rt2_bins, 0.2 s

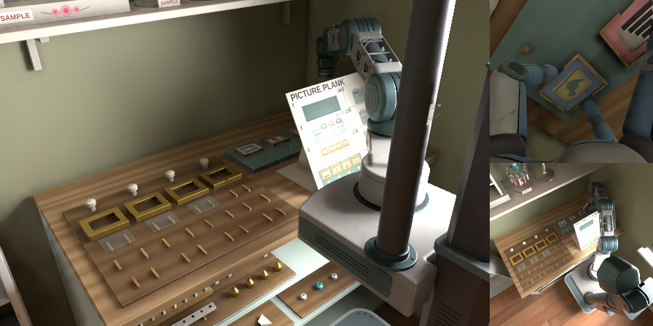R 624 -383 44, 0 0 -100, 100 -1 0, 58, tips 0 -38 158, 119 0 143, 0 39 157, -118 0 143. Base. Camera -375 694 645, 72 -51 -48, -59 -80 -4

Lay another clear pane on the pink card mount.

0 126 144 142 128 128 128 162 128 128 128 129 128 127 128 128 128 126 128 126 128 128 128
